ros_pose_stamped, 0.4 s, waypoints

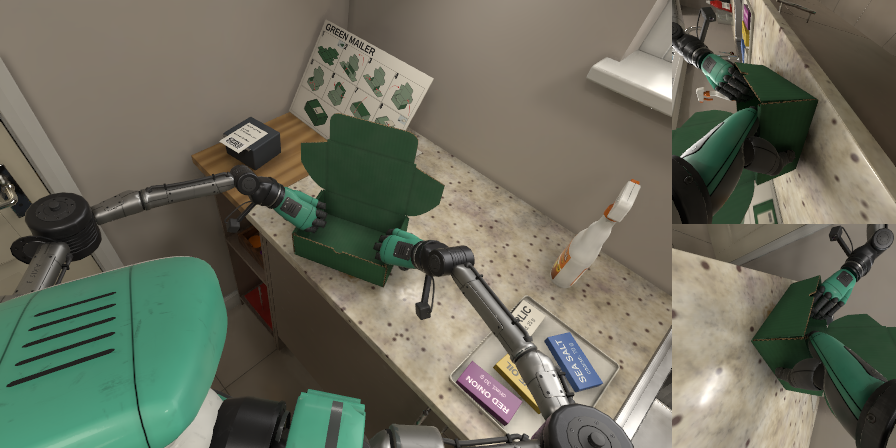R 525 -292 950, 53 -15 -83, 22 97 -4, 8, tips 18 49 124, 21 71 124, 4 71 124, -12 70 122, -27 72 109. L 603 -74 944, 60 -24 -76, 45 89 8, 3, tips 17 -37 124, 22 -57 126, 4 -53 124, -12 -49 120, -27 -52 109. Base. Camera -49 -207 1708, 65 7 -76, 17 -98 5
right_pose: {position: {x: 0.5254, y: -0.2923, z: 0.9499}, orientation: {x: 0.101, y: 0.952, z: -0.051, w: 0.285}}
right_gripper: {position: 0.0079}
right_thumb: {thumb_x: 0.0178, thumb_y: 0.0485, thumb_z: 0.1238}
right_index: {index_x: 0.0207, index_y: 0.0714, index_z: 0.1245}
right_middle: {middle_x: 0.0043, middle_y: 0.0714, middle_z: 0.1245}
right_ring: {ring_x: -0.0123, ring_y: 0.0703, ring_z: 0.1218}
right_little: {little_x: -0.0274, little_y: 0.0725, little_z: 0.1091}
left_pose: {position: {x: 0.6027, y: -0.0741, z: 0.9436}, orientation: {x: 0.231, y: 0.909, z: -0.045, w: 0.342}}
left_gripper: {position: 0.0031}
left_thumb: {thumb_x: 0.0174, thumb_y: -0.0367, thumb_z: 0.1239}
left_index: {index_x: 0.0217, index_y: -0.0567, index_z: 0.1257}
left_middle: {middle_x: 0.0036, middle_y: -0.0531, middle_z: 0.1237}
left_ring: {ring_x: -0.0123, ring_y: -0.0492, ring_z: 0.1204}
left_little: {little_x: -0.0272, little_y: -0.0522, little_z: 0.1094}
base: {forward: 0.0000, left: 0.0000, turn_left: 0.000}

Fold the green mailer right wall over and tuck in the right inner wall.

right_pose: {position: {x: 0.5289, y: -0.2911, z: 0.9392}, orientation: {x: 0.094, y: 0.938, z: -0.059, w: 0.329}}
right_gripper: {position: 0.0000}
right_thumb: {thumb_x: 0.0166, thumb_y: 0.0587, thumb_z: 0.1198}
right_index: {index_x: 0.0207, index_y: 0.0707, index_z: 0.1242}
right_middle: {middle_x: 0.0043, middle_y: 0.0706, middle_z: 0.1239}
right_ring: {ring_x: -0.0123, ring_y: 0.0685, ring_z: 0.1208}
right_little: {little_x: -0.0275, little_y: 0.0723, little_z: 0.1091}
left_pose: {position: {x: 0.6011, y: -0.0768, z: 0.9414}, orientation: {x: 0.233, y: 0.909, z: -0.046, w: 0.343}}
left_gripper: {position: 0.0000}
left_thumb: {thumb_x: 0.0214, thumb_y: -0.0674, thumb_z: 0.1097}
left_index: {index_x: 0.0202, index_y: -0.0420, index_z: 0.1198}
left_middle: {middle_x: 0.0043, middle_y: -0.0468, middle_z: 0.1204}
left_ring: {ring_x: -0.0119, ring_y: -0.0450, ring_z: 0.1179}
left_little: {little_x: -0.0272, little_y: -0.0525, little_z: 0.1094}
